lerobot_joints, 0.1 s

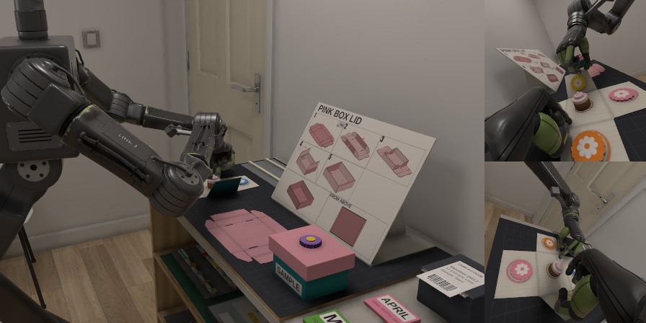R joints 50 17 -66 99 52 -58 2, 435 95 875, 5 13 -99, 39 91 14, 14, tips 17 26 106, 18 68 108, 6 43 74, -10 40 66, -21 39 60. L joints 35 46 -46 68 129 -65 -77, 476 209 821, -8 -54 -84, -39 79 -47, 0, tips 21 -44 81, 17 -48 125, 6 -43 74, -10 -40 66, -22 -39 60. Torso joints 433. Base. Camera 168 -1205 1362, 25 91 -32, 96 -26 0
{"right_j1.pos": 49.7, "right_j2.pos": 17.0, "right_j3.pos": -65.8, "right_j4.pos": 98.7, "right_j5.pos": 51.7, "right_j6.pos": -58.4, "right_j7.pos": 1.9, "right_grip.pos": 15, "right_thumb_x.pos": 17.0, "right_thumb_y.pos": 26.0, "right_thumb_z.pos": 106.1, "right_index_x.pos": 17.7, "right_index_y.pos": 67.5, "right_index_z.pos": 107.6, "right_middle_x.pos": 6.2, "right_middle_y.pos": 43.3, "right_middle_z.pos": 74.3, "right_ring_x.pos": -10.1, "right_ring_y.pos": 40.5, "right_ring_z.pos": 66.4, "right_little_x.pos": -21.5, "right_little_y.pos": 39.1, "right_little_z.pos": 60.1, "left_j1.pos": 35.2, "left_j2.pos": 46.1, "left_j3.pos": -45.9, "left_j4.pos": 67.7, "left_j5.pos": 128.8, "left_j6.pos": -64.8, "left_j7.pos": -77.5, "left_grip.pos": 0, "left_thumb_x.pos": 20.9, "left_thumb_y.pos": -44.3, "left_thumb_z.pos": 80.5, "left_index_x.pos": 17.2, "left_index_y.pos": -47.8, "left_index_z.pos": 124.5, "left_middle_x.pos": 5.9, "left_middle_y.pos": -43.4, "left_middle_z.pos": 74.4, "left_ring_x.pos": -10.3, "left_ring_y.pos": -40.2, "left_ring_z.pos": 66.4, "left_little_x.pos": -22.4, "left_little_y.pos": -38.7, "left_little_z.pos": 59.7, "t1.pos": 432.5, "forward.pos": 0.0, "left.pos": 0.0, "turn_left.pos": 0.0}

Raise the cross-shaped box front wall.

{"right_j1.pos": 42.7, "right_j2.pos": 11.6, "right_j3.pos": -67.7, "right_j4.pos": 106.6, "right_j5.pos": 26.3, "right_j6.pos": -69.1, "right_j7.pos": 28.8, "right_grip.pos": 15, "right_thumb_x.pos": 17.2, "right_thumb_y.pos": 25.9, "right_thumb_z.pos": 106.3, "right_index_x.pos": 17.7, "right_index_y.pos": 67.6, "right_index_z.pos": 107.6, "right_middle_x.pos": 6.2, "right_middle_y.pos": 43.4, "right_middle_z.pos": 73.7, "right_ring_x.pos": -10.2, "right_ring_y.pos": 40.5, "right_ring_z.pos": 65.6, "right_little_x.pos": -21.2, "right_little_y.pos": 39.1, "right_little_z.pos": 60.2, "left_j1.pos": 35.1, "left_j2.pos": 45.6, "left_j3.pos": -46.3, "left_j4.pos": 66.8, "left_j5.pos": 128.2, "left_j6.pos": -64.5, "left_j7.pos": -77.9, "left_grip.pos": 0, "left_thumb_x.pos": 20.8, "left_thumb_y.pos": -44.4, "left_thumb_z.pos": 80.6, "left_index_x.pos": 16.9, "left_index_y.pos": -48.4, "left_index_z.pos": 124.6, "left_middle_x.pos": 5.8, "left_middle_y.pos": -43.5, "left_middle_z.pos": 75.2, "left_ring_x.pos": -10.2, "left_ring_y.pos": -40.1, "left_ring_z.pos": 66.7, "left_little_x.pos": -22.4, "left_little_y.pos": -38.8, "left_little_z.pos": 59.6, "t1.pos": 432.2, "forward.pos": 0.0, "left.pos": 0.1, "turn_left.pos": 0.0}
